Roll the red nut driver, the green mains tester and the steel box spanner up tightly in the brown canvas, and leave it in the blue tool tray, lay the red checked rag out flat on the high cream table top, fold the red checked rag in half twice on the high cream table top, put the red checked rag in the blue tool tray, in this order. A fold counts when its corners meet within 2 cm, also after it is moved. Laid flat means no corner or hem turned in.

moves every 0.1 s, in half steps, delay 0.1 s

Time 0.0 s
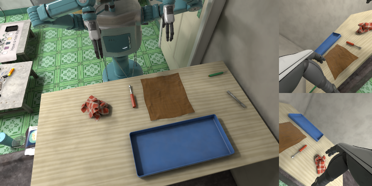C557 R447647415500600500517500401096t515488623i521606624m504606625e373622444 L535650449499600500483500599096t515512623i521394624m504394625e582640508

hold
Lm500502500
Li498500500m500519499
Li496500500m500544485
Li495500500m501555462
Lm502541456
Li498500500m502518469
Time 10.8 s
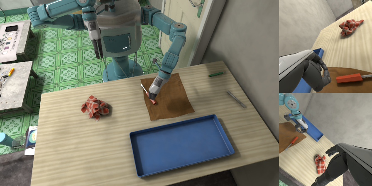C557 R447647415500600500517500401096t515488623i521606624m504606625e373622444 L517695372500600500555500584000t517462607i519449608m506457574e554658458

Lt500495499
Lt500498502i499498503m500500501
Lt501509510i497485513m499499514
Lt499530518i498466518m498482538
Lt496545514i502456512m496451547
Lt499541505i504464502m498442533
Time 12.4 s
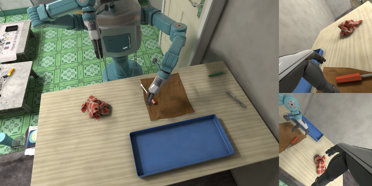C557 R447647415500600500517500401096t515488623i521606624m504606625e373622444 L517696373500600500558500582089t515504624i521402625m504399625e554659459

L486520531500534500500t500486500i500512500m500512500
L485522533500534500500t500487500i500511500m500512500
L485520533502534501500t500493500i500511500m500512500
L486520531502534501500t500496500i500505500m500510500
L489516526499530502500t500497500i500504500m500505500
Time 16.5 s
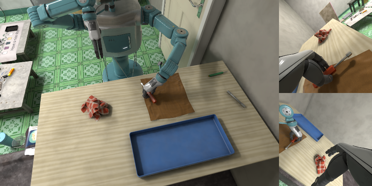C557 R447647415500600500517500401096t515488623i521606624m504606625e373622444 L511710385499600500587501550017t515472624i522440625m504439624e558669461

hold
L500498500
hold
hold
L515500492498484499500
L529500484497470501500
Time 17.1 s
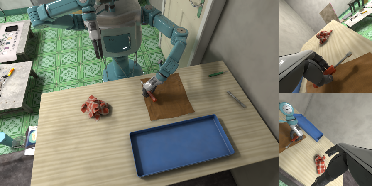C557 R447647415500600500517500401096t515488623i521606624m504606625e373622444 L511707385499600500587501550017t515472624i522440625m504439624e558668461

L538498479497462501500
L539498478497462501500
L539498478496462500500e517488516
L539500478495460502500e517486516
L539500478496460503500
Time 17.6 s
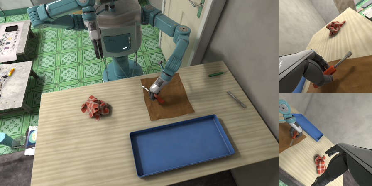C557 R447647415500600500517500401096t515488623i521606624m504606625e373622444 L520707380499600497568503574017t515472624i522440625m504439624e562666464

L539500478497460501500
L539498478497462501500
L538498479497462501500
L541500478496460500500
L539500478496460500500
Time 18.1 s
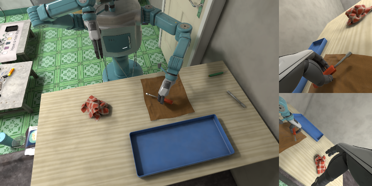C557 R447647415500600500517500401096t515488623i521606624m504606625e373622444 L530707374499600494538506592017t515472624i522440625m504439624e564664466

L539498478497460501500
L539498478497460501500
L536498478496462500500
L535500480496462500500
L532504483497462501500e489490490
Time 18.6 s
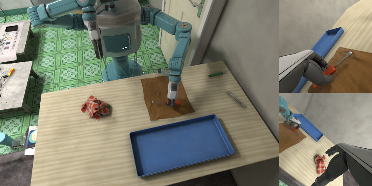C557 R447647415500600500517500401096t515488623i521606624m504606625e373622444 L541707368501600491503509600017t515472624i522440625m504440624e563663465

L526508484497466501500
L520516488497478501500
L513524493
L508530497
L501530498t502486496i499508497m500504499
